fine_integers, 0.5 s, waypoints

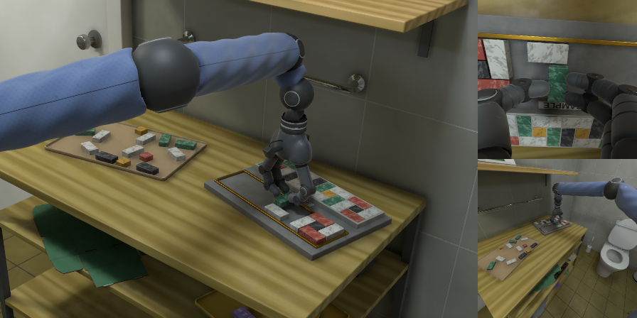R 943 -529 44, 0 1 -100, 18 98 1, 20, tips 0 -22 159, 15 20 160, -15 21 160. Base. Camera -149 -1284 793, 69 57 -44, 66 -75 5
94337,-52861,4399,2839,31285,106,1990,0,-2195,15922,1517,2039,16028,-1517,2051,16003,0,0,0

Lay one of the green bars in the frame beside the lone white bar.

94321,-52893,3152,2839,31282,102,1815,0,-2196,15871,1517,2039,16028,-1517,2050,16003,1,2,3
